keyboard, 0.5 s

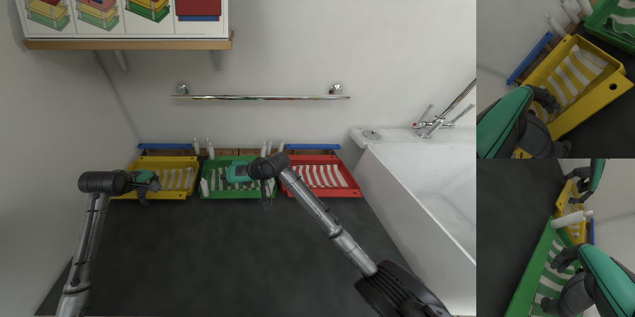R -2 476 373, 4 90 43, -99 -1 11, 50, tips 15 15 124, 24 79 125, 7 80 125, -10 40 66, -21 39 60. L -313 480 330, -14 99 0, -1 0 -100, 55, tips 15 -12 125, 24 -82 125, 7 -81 125, -10 -41 66, -22 -39 60. Base. Head 0 33. Camera 511, 0 69 73, 100 0 0

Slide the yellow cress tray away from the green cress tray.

R> a1 f6 s7 L> a1 f6 s10
